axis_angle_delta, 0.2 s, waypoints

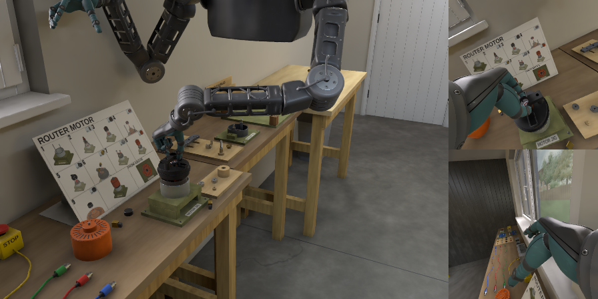R 468 -343 1401, 55 51 -66, 82 -50 29, 96, tips 15 -12 123, 21 106 124, 4 106 125, -13 107 122. L 405 -89 1029, -20 1 -98, -3 100 1, 11, tips 16 -28 125, 15 -64 125, 7 -45 63, -10 -43 56. Base. Camera 1352 593 1548, -81 -43 -40, -47 88 -1

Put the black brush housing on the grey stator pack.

right position: 0.0 0.0 0.0
left position: 0.0 0.0 -1.3; rotation: -0.43 -0.77 -0.47 0.6; gripper: 0.0; thumb: 0.3 -2.2 -0.7; index: 0.3 2.1 -0.7; middle: 0.0 0.0 0.0; ring: 0.0 0.0 0.0
base: 0.0 0.0 0.0
